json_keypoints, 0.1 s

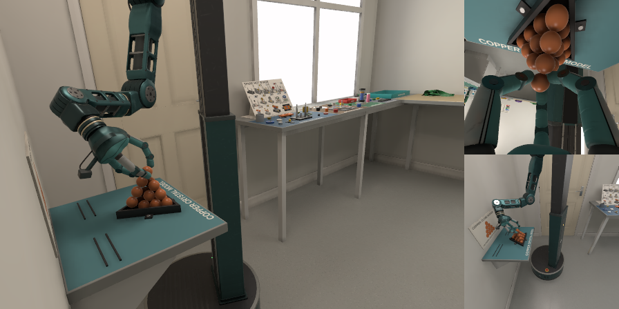R 133 326 112, -58 -27 -77, 20 -96 18, 24, tips 0 -22 152, 16 9 152, -18 10 152. Base. Camera 42 1058 356, -19 -94 -29, -97 22 -6
{"arm": {"points": [202.8, 357.8, 204.3, 128.6, 347.3, 108.0, 137.5, 304.7, 116.0], "thumb": [0.0, -21.9, 152.3], "index": [16.1, 9.3, 151.7], "middle": [-18.0, 10.4, 151.5]}, "base": [0.0, 0.0, 0.000]}

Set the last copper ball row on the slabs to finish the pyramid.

{"arm": {"points": [202.7, 357.4, 195.5, 130.2, 340.1, 100.3, 136.1, 311.5, 105.6], "thumb": [0.0, -9.1, 147.1], "index": [2.5, 4.3, 145.2], "middle": [-4.0, 4.4, 145.0]}}
